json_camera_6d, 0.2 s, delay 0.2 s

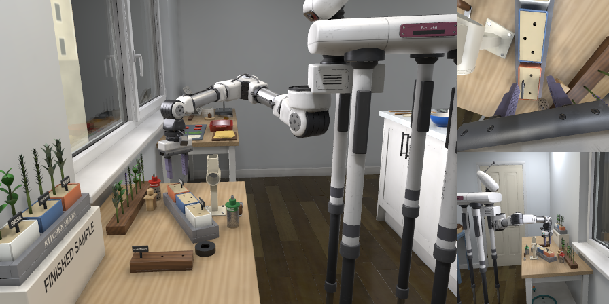R -178 74 1295, 3 97 25, -75 19 -63, 52. Base. Camera 539, -3 -97 -25
{"arm": {"position": [-0.178, 0.074, 1.295], "rotation": [0.657, 0.168, -0.735, -0.753, 0.187, -0.630], "gripper": 0.052}, "base": [0.000, 0.000, 0.000]}

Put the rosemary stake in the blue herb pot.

{"arm": {"position": [-0.191, 0.100, 1.210], "rotation": [0.971, 0.012, -0.240, -0.235, 0.256, -0.938], "gripper": 0.052}, "base": [0.000, 0.000, 0.000]}
